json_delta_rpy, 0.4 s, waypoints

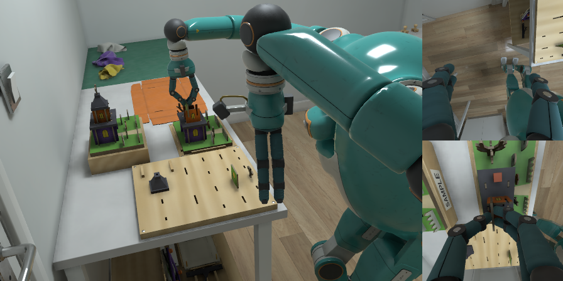R 525 -327 145, -3 0 -100, -97 -22 3, 0, tips 0 -8 145, 12 8 147, -12 8 146. L 329 308 272, 0 0 -100, 0 -100 0, 126, tips 0 75 145, 12 -74 147, -12 -74 147. Base. Camera 392 857 631, 4 -88 -48, -100 -1 -7

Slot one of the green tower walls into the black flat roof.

{"right": {"position": {"x": 0.1, "y": -0.1, "z": -5.1}, "thumb": {"thumb_x": 0.0, "thumb_y": 9.0, "thumb_z": -3.8}, "index": {"index_x": 0.0, "index_y": -7.0, "index_z": -3.0}, "middle": {"middle_x": 0.0, "middle_y": -5.7, "middle_z": -2.3}}, "left": {"position": {"x": 0.0, "y": -0.1, "z": 0.0}}, "base": {"forward": -0.2, "left": -0.2, "turn_left": 0.0}}
